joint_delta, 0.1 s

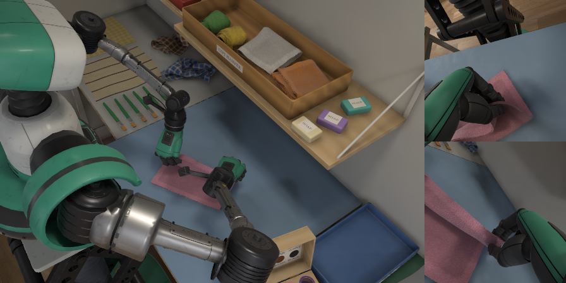R joints 70 48 -108 110 9 -33 70, 442 -64 75, 17 10 -98, 78 59 19, 0, tips 16 43 122, 20 58 125, 4 56 124, -13 53 121, -27 55 109. L joints 77 40 -107 102 94 -67 -92, 343 116 69, 24 15 -96, 84 47 28, 0, tips 15 -37 125, 23 -50 126, 4 -51 127, -12 -47 122, -27 -49 109. Torso joints 349. Base. Camera -26 -653 1092, 38 55 -75, 83 -56 1

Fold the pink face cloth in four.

R463524513515448504520500t501510496i500492497m500498499r500500500l500501500 L494479486510472497510500t501477491i497511495m500509495l500500500 B500500500
